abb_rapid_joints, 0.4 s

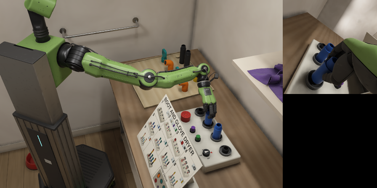R joints 31 66 38 -101 94, 229 -790 137, -22 -12 -97, -81 -53 25, 30, tips 16 24 124, 24 69 125, 6 68 124, -10 43 56. Torso joints 688. Base. Camera -831 -908 1187, 68 31 -67, 41 -91 -2
MoveAbsJ [31.3,65.6,37.7,-100.6,93.8], vmax, fine, tool0;
g_MoveTo 29.9;
Set_thumb [15.8,24.1,124.0];
Set_index [23.8,69.4,125.5];
Set_middle [6.0,68.5,124.2];
Set_ring [-10.0,43.5,55.8];
Set_torso [688.0];
Set_base [0.0,0.0,0.0];

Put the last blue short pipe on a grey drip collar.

MoveAbsJ [30.3,63.9,35.6,-97.4,94.7], vmax, fine, tool0;
g_MoveTo 14.4;
Set_thumb [19.2,62.8,108.0];
Set_index [21.0,46.8,117.3];
Set_middle [5.6,52.3,118.2];
Set_ring [-10.0,43.6,55.8];
